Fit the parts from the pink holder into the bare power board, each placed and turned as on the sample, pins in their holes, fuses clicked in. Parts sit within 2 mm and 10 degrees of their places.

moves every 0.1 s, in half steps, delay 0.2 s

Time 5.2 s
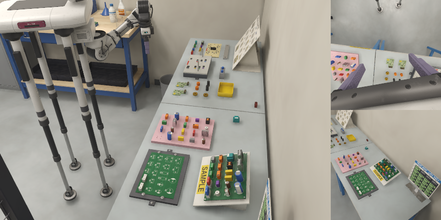C536 R465666629499600500488500599110e451642711

hold
B501498498
B505493492
B510485483
B515477475
B519471468
B523466462
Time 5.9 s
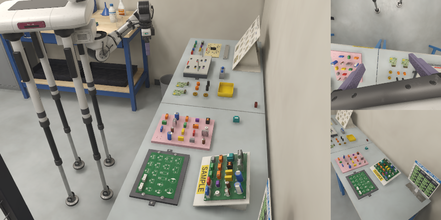C536 R467666621499600499492500600110e454642705

B525461457
B527458454
B527457453
B527458453
B525459455
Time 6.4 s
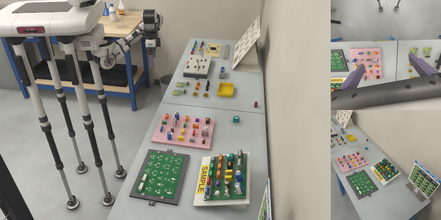C536 R475666583499600500506500600110e474642670

B524463459
B521467464
B518473470
B513480477
B508487485
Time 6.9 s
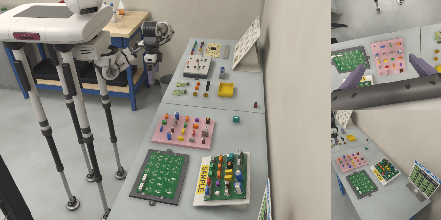C536 R477666543499600500521500598110e490641628

B504495493
hold
hold
hold
hold
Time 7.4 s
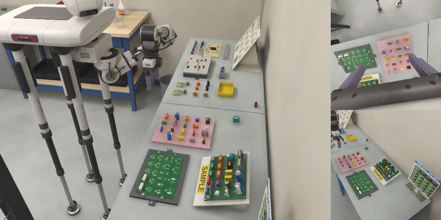C536 R477666534499600500525500597110e493641615

R500506500500498500500
R502514506500494500460
R506526512500482500460
R510536518500472500460
R512548526500460500460
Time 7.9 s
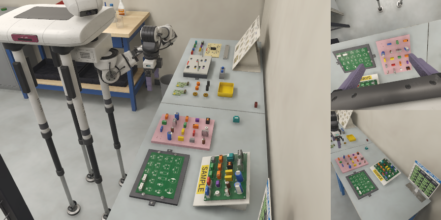C536 R477668535499600500522500598110e493642616

R514556532500454500460
R514564534500450500460
R516570532500450500460
R516578532500448500471
R516582534498448500500
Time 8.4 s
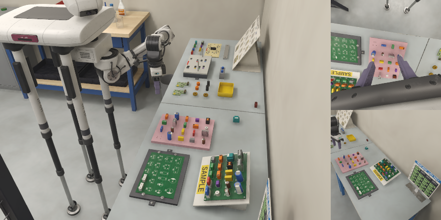C536 R480680541499600500488500599056e490645627

R514582534498450498500
R514582534500450500500e476514544
R516584534500450500500
R516582534500450500500
R516578534500450500500
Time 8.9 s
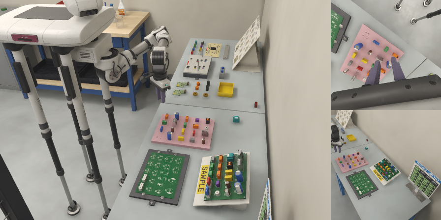C536 R484703551499600500441500581027e485651639

R516574534500448500500
R514568534500448498500
R514560534500452498500
R514550528500458500500
R510542524500466500500
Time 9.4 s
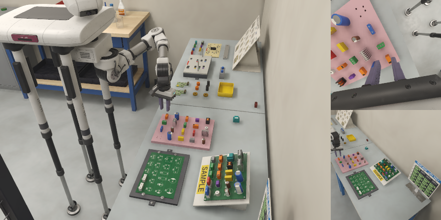C536 R488723559500600500411500546027e479655648

R506530516500478500500
R504518508500488500500
R502508502
hold
hold
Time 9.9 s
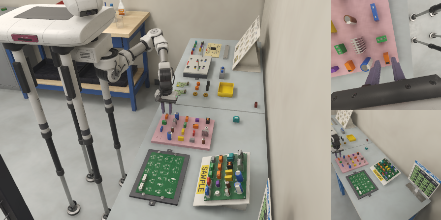C536 R490731564499600500403499525027e476659652

R500500500
R500502500
R498512502
R496522502
R498528502
R500526500
R500520500
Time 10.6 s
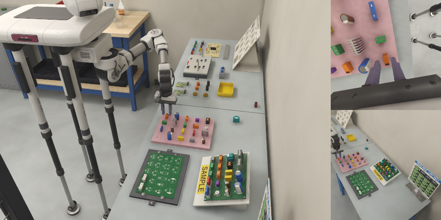C536 R489734564499600500403499525027e477660652

R500512500500500500481
R500506500
hold
R500502500
hold
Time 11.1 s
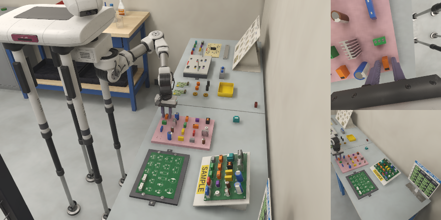C536 R489738564499600500403499525027e478662651

hold
hold
hold
R500480500
R498456496
R498434480
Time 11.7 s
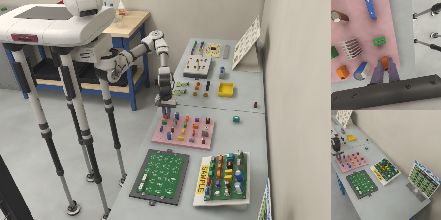C536 R489738564499600500403499525012e478662651

R494428458
R490446424500500500500
R489470396
R487490376
R485496370
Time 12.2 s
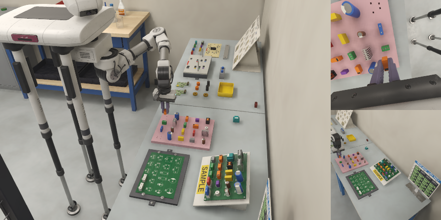C536 R488724553500600500403500525012e482654644

R483498366
R485500366
R485500366
R485502368
R485510372e515520372
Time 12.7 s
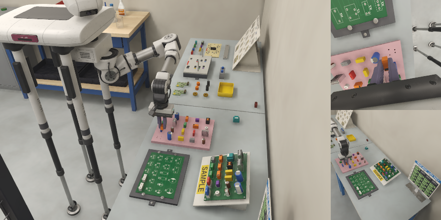C536 R484723519499600501403499525012e498651610

R487522382
R491536410
R496542440
R500540470
R500530490
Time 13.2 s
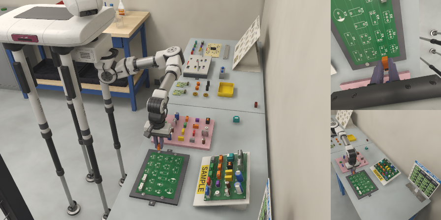C536 R481728491500600501403499525012e502656578

R502516500
R500506500
hold
hold
R504508502
R506516502
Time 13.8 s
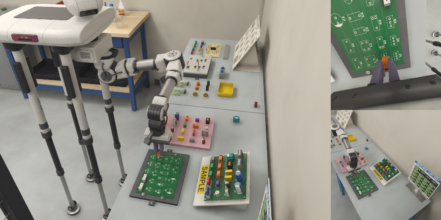C536 R481733488500600500403500525012e502659574

R506520502
R504516500500498500500
R502510500
hold
hold
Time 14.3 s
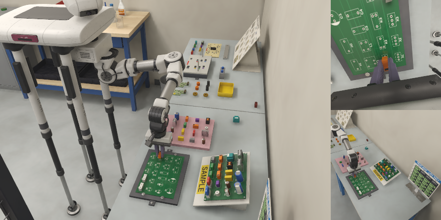C536 R482737488500600500403500525012e502661574

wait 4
R500502500
R500506500
R500510500
R500510500
hold
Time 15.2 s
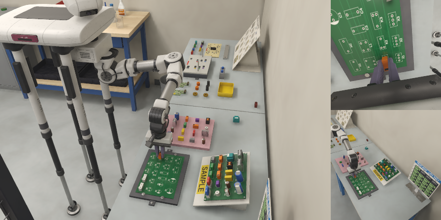C536 R482738488500600500403500524012e502662574

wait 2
R500502500500500500514
R500502500500500500505
hold
R500500500
hold
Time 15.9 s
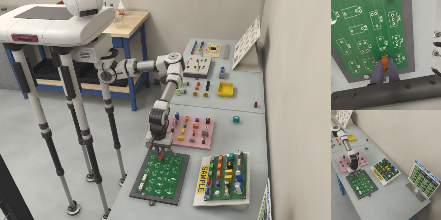C536 R482739488500600500403500524012e502662573

hold
hold
hold
R500484500
R500466502
R502450506
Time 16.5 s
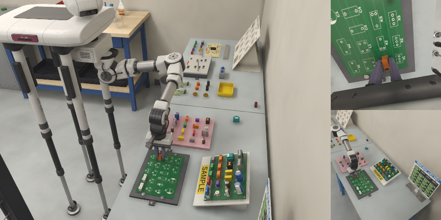C536 R482739488500600501403500524017e502662573

R508448516500500500506
R520460540
R534478566
R547492592
R555498610
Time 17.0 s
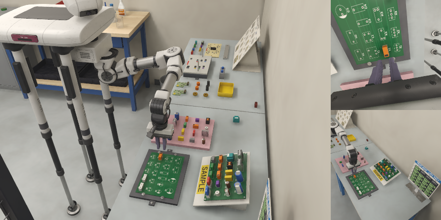C536 R484729492500600500403500524017e502657579

R561502618
R561502620
R561500620
R561500620
R561506620
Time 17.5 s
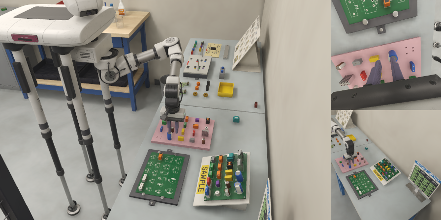C536 R499728523500600500403500524023e500656609

R559514616
R551522602
R542524582
R528522552
R516516528
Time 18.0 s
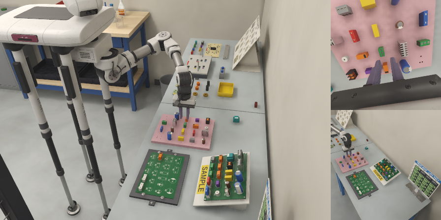C536 R513730550499600499403500524023e489658635

R506510510
R500504502500500500500
hold
hold
R502512502
R502524502
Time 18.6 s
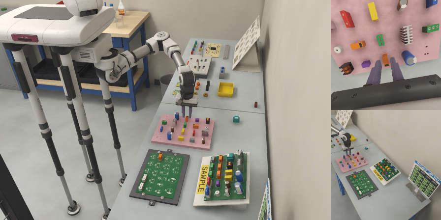C536 R516734557499600500403500524023e486660641

R500524502
R500518502500500500485
R500510500
hold
R500502500
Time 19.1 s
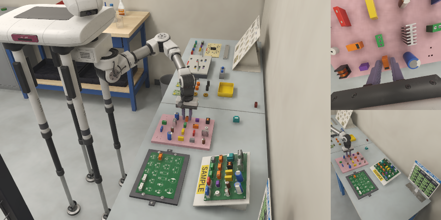C536 R516738558499600500403499524023e487662641

hold
hold
hold
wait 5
R500480502
R498458500
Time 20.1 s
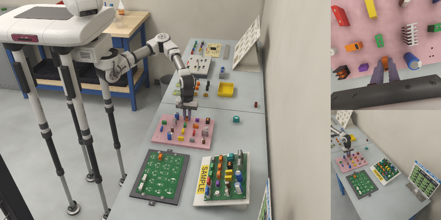C536 R516739558499600500403500524012e487662641

R496436494
R492432484
R480448458
R466472428
R453490400
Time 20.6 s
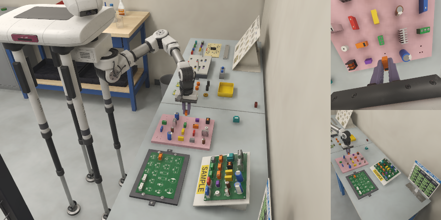C536 R515726556500600500403500524012e486656640

R445498382
R441500374
R439500370
R439500370
R439500372
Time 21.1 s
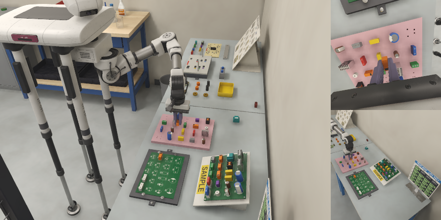C536 R502724528499600500403499524012e496653619

R439498372
R441500372
R443512378
R447528388
R459546414
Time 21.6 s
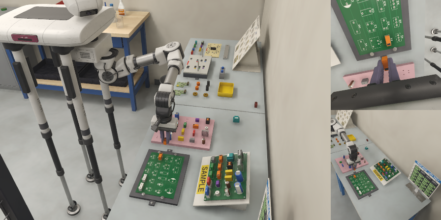C536 R489724497499600501403499524012e501653585

R474554442
R488550472
R496538490
R500520498
R502508500
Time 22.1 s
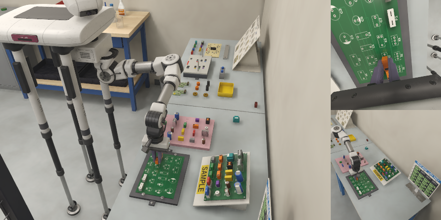C536 R479735477500600500403499524012e499659563

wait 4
R500500500
R500502498
R500506498
R500510500
R498510500
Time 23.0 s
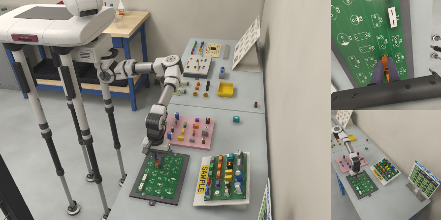C536 R480737477500600500403500524012e499661563

R498508500
hold
hold
R500500500500500500514
R500500500500500500505
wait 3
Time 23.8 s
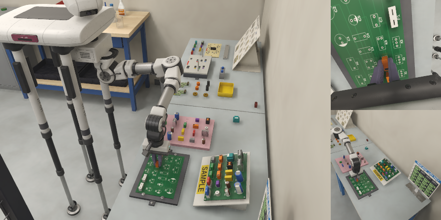C536 R480739477500600500403500524012e500662562

hold
hold
hold
R500480500
R500458502500502500500
R504438506500504500500
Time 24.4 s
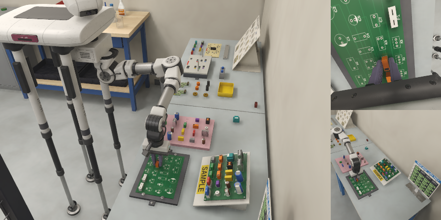C536 R479739477500600500403500524017e500662562

R512434516500510500506
R528450536500526500500
R546474560502544500500
R565492586502560500500
R577498602500572500500
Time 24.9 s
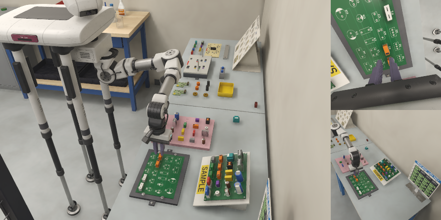C536 R482726481500600500406500533017e500655568

R583500612500576500500
R585500613502578500500
R585500611502580500500
R583502610502580500500
R583510610502580500500
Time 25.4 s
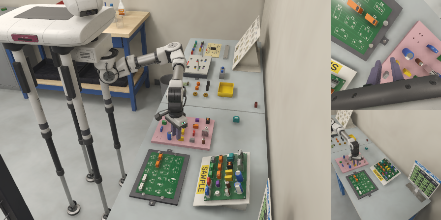C536 R503725510500600500449500586023e502658596

R581520608500578500500
R571530594500568500500
R558536578502556500500
R538534548502536500500
R520526524502518498500
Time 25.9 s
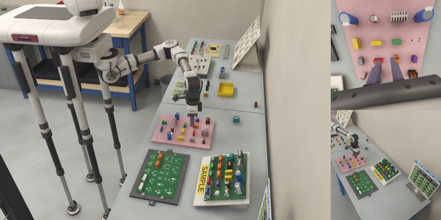C536 R522728534499600499507501600023e498664621

R506514508500508498500
hold
R500500500500500500500
hold
R500502500
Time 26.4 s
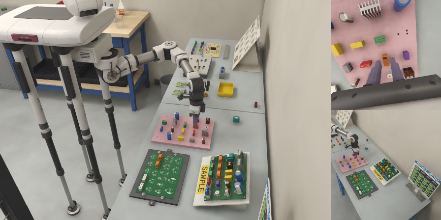C536 R527734542500600500525500597023e496668625

R502512498
R502524498
R500524498
R500518500500500500485
R500510500
R500506500
